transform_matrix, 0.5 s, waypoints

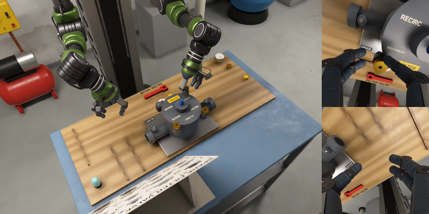R 495 -247 188, 0 0 -100, -53 -85 0, 50, tips 0 -34 146, 12 33 147, -12 33 146. L 534 80 158, 0 1 -100, 23 -97 0, 31, tips 0 23 145, 12 -25 146, -12 -25 146. Base. Camera 1060 -339 903, -54 28 -79, 52 86 -5
right matrix: 0.846 -0.534 0.003 0.495 -0.534 -0.846 -0.004 -0.247 0.004 0.002 -1.000 0.188; gripper: 0.050; thumb: 0.000 -0.034 0.146; index: 0.012 0.033 0.147; middle: -0.012 0.033 0.146
left matrix: 0.974 0.227 0.001 0.534 0.227 -0.974 0.005 0.080 0.002 -0.005 -1.000 0.158; gripper: 0.031; thumb: 0.000 0.023 0.145; index: 0.012 -0.025 0.146; middle: -0.012 -0.025 0.146
base: 0.000 0.000 0.000

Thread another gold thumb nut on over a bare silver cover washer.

right matrix: 0.846 -0.534 0.004 0.493 -0.534 -0.846 -0.003 -0.248 0.005 0.001 -1.000 0.189
left matrix: 0.974 0.225 0.000 0.497 0.225 -0.974 0.004 0.103 0.001 -0.004 -1.000 0.158; gripper: 0.035; thumb: 0.000 0.027 0.146
